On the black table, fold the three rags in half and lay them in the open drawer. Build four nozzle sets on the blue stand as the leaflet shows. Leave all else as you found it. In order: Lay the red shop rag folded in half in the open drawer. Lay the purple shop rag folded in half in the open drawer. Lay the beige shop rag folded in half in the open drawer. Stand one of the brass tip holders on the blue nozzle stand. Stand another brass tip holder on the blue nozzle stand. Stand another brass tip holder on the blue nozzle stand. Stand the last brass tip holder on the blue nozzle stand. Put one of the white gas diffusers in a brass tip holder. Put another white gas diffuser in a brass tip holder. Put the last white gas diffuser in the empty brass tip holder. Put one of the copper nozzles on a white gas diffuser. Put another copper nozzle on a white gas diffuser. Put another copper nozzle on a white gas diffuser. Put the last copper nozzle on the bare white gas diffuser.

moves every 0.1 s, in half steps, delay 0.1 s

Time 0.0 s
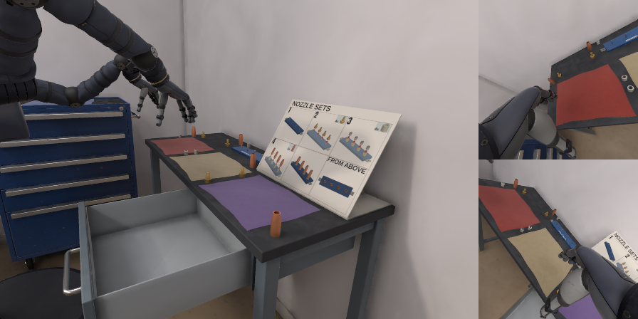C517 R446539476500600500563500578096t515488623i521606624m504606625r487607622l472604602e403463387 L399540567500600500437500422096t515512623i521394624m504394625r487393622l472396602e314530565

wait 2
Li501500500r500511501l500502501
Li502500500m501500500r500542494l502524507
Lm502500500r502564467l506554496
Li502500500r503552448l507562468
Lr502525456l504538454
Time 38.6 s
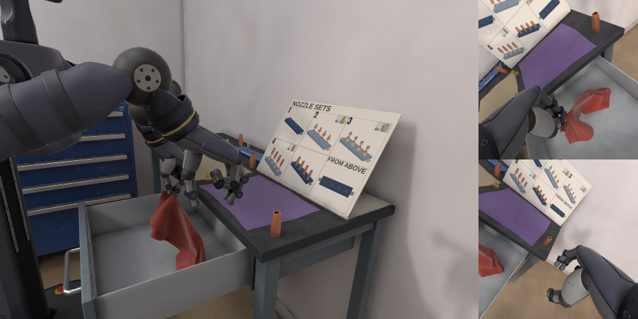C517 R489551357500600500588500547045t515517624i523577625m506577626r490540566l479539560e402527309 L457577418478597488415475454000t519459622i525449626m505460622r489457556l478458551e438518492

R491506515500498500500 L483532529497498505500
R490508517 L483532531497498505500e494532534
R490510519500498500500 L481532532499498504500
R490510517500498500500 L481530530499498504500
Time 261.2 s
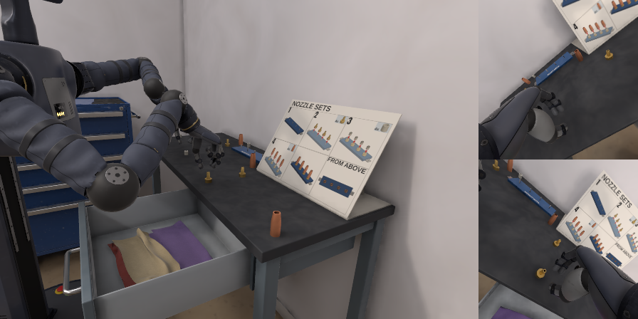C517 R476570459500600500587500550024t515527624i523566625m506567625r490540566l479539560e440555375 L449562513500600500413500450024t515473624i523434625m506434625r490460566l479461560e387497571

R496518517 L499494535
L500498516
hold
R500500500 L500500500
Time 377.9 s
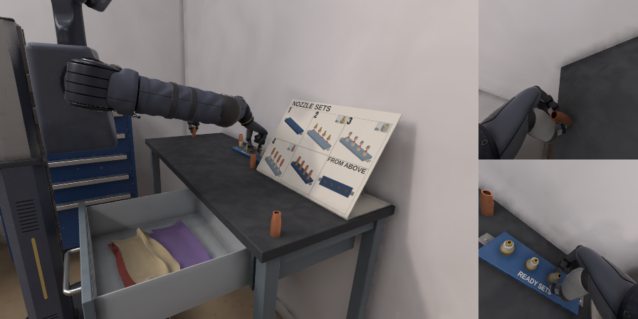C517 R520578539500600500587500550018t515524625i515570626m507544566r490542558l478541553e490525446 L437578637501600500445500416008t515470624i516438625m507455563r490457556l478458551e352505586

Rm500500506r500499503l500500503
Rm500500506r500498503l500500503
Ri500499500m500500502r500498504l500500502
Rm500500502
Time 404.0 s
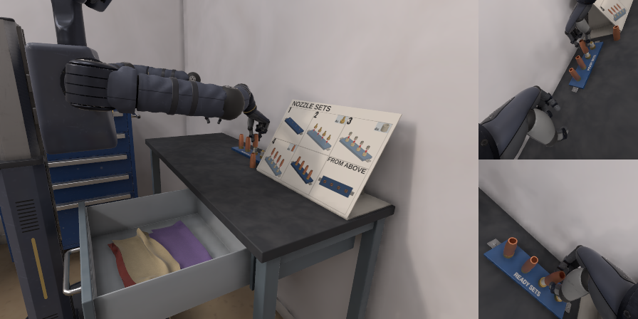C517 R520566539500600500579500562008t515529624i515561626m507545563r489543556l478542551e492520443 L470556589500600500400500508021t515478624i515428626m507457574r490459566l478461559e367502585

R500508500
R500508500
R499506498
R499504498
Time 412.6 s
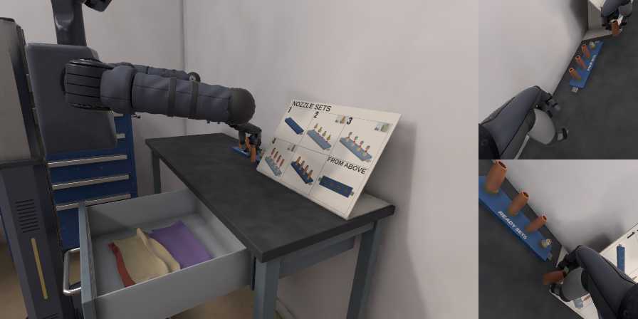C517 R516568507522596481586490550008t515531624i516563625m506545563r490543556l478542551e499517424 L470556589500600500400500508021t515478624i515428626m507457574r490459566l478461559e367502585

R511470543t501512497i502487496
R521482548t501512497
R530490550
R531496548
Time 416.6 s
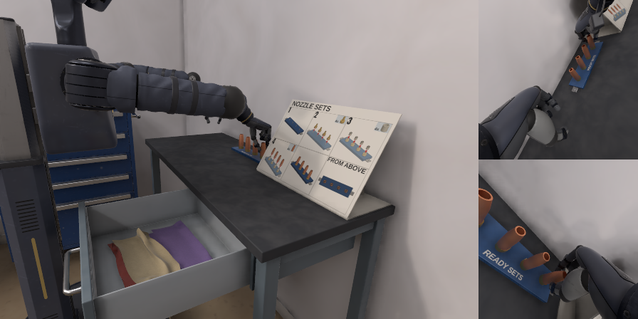C517 R527572526522596481586490550011t515529624i516565625m506545563r490543556l478542551e493519442 L470556589500600500400500508021t515478624i515428626m507457574r490459566l478461559e367502585

Rt500492500i500508500m500499503r500499502l500499501
Rt500491500i500509500m500499506r500497503l500499504
Rr500499505l500499503
Rt500496500m500500506r500499503l501499505
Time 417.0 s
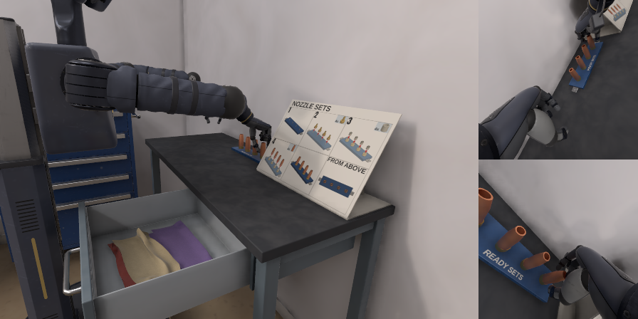C517 R527572526522596481586490550024t515520624i515574625m506544568r490541559l478540554e493519442 L470556589500600500400500508021t515478624i515428626m507457574r490459566l478461559e367502585

Rm500500505r500501505l500500503
R500498500t500496500i499503500m500500505r500499505l500500503
R500488500t500490500i499509500l500500502
R499476498r500499503
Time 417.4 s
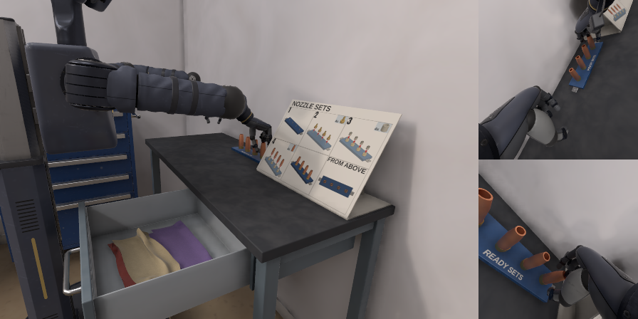C517 R527572526522596481586490550030t515515624i515578625m506544574r490541565l478540558e493519442 L470556589500600500400500508021t515478624i515428626m507457574r490459566l478461559e367502585

R499462498i500506500
R499454498l501500501
R495452497502498501500
R485456491503498505500l501499501
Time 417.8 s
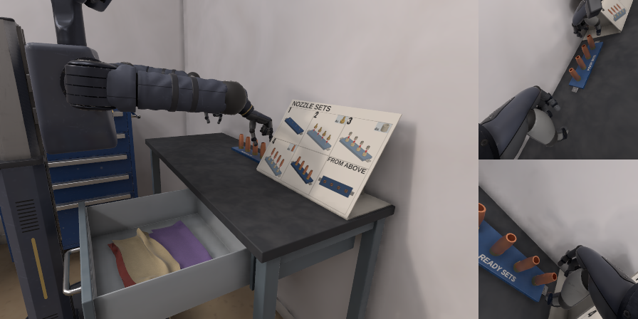C517 R527563526522596482586490550040t515509624i515584625m506544574r490540566l479540559e494515441 L470556589500600500400500508021t515478624i515428626m507457574r490459566l478461559e367502585

R463458477506498509500
R442462461509496512500e520486449
R430474454510496514500e520492441
R430486452510496514500e516500444
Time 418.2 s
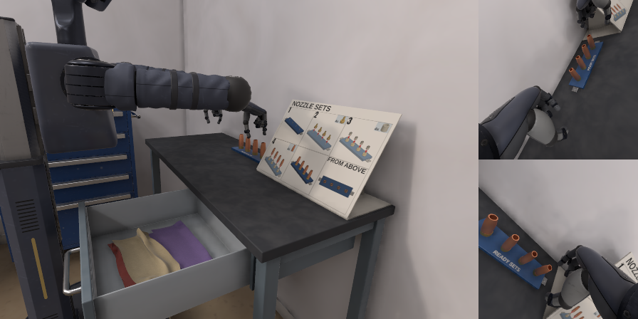C517 R516555520515598489585493552040t515509624i515584625m506544574r490540566l479539560e497512431 L470556589500600500400500508021t515478624i515428626m507457574r490459566l478461559e367501585

R427496451508494514500e515504445
R427496449508494514500e513504445
R423498443508494514500
R423498443508494514500
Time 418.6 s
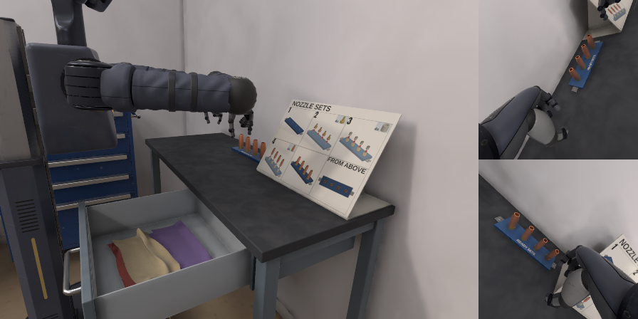C517 R499554509506600496583497555040t515509624i515584625m506544574r490540566l479539560e500513420 L470557589500600500400500508021t515478624i515428626m507457574r490459566l478461559e367502585

R436500451505494513500
R454500465504496509500
R475500482
R490502494
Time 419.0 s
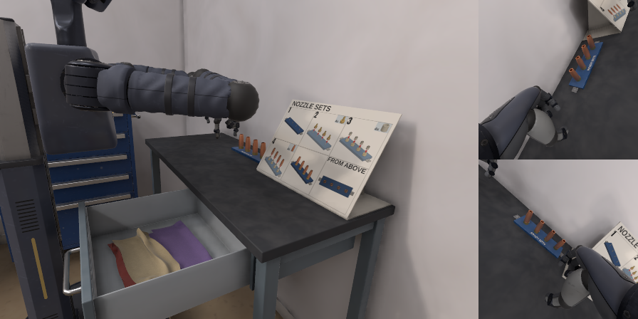C517 R489554502501600501582499557040t515509624i515584625m506544574r490540566l479539560e500515413 L470556589500600500400500508021t515478624i515428626m507457574r490459566l478461559e367502585

hold
hold
hold
hold
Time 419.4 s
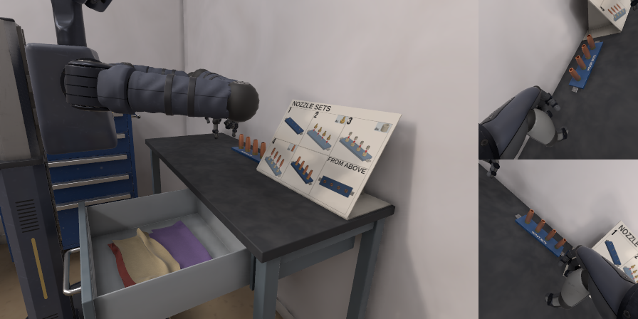C517 R489554502500600500582500557040t515509624i515584625m506544574r490540566l479539560e500515413 L470556589500600500400500508021t515478624i515428626m507457574r490459566l478461559e367502585

hold
hold
hold
hold
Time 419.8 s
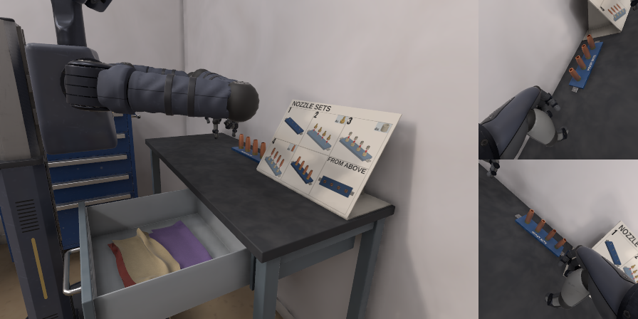C517 R489554502500600500582500557040t515509624i515584625m506544574r490540566l479539560e500515413 L470556589500600500400500508021t515478624i515428626m507457574r490459566l478461559e367502585

done
